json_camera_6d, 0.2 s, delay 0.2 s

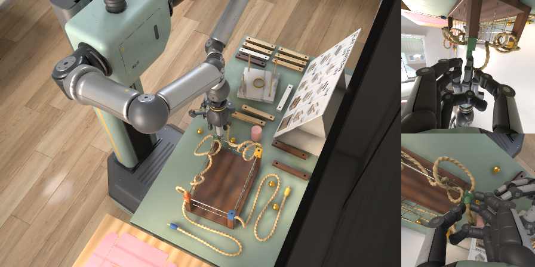R 60 -11 1516, 3 53 85, -16 -83 53, 3, tips 0 -11 146, 23 19 147, 0 10 146, -23 -21 97. L 56 -67 1551, 0 87 -49, 100 -2 -3, 23, tips 0 21 145, 23 -25 146, 0 -19 147, -23 22 97. Base. Camera 1442, -6 -52 -85
{"right": {"position": [0.060, -0.011, 1.516], "rotation": [-0.987, 0.151, -0.057, -0.158, -0.833, 0.530], "gripper": 0.003, "thumb": [0.000, -0.011, 0.146], "index": [0.023, 0.019, 0.147], "middle": [0.000, 0.010, 0.146], "ring": [-0.023, -0.021, 0.097]}, "left": {"position": [0.056, -0.067, 1.551], "rotation": [0.034, 0.485, 0.874, 0.999, -0.016, -0.030], "gripper": 0.023, "thumb": [0.000, 0.021, 0.145], "index": [0.023, -0.025, 0.146], "middle": [0.000, -0.019, 0.147], "ring": [-0.023, 0.022, 0.097]}, "base": [0.000, 0.000, 0.000]}

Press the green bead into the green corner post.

{"right": {"position": [0.058, -0.004, 1.526], "rotation": [-0.987, 0.149, -0.063, -0.159, -0.833, 0.529], "gripper": 0.000, "thumb": [0.000, -0.006, 0.142], "index": [0.023, 0.019, 0.147], "middle": [0.000, -0.006, 0.138], "ring": [-0.023, -0.021, 0.098]}, "left": {"position": [0.056, -0.067, 1.551], "rotation": [0.035, 0.484, 0.875, 0.999, -0.016, -0.030], "gripper": 0.023, "thumb": [0.000, 0.021, 0.144], "index": [0.023, -0.024, 0.146], "middle": [0.000, -0.020, 0.147], "ring": [-0.023, 0.022, 0.098]}, "base": [0.000, 0.000, 0.000]}
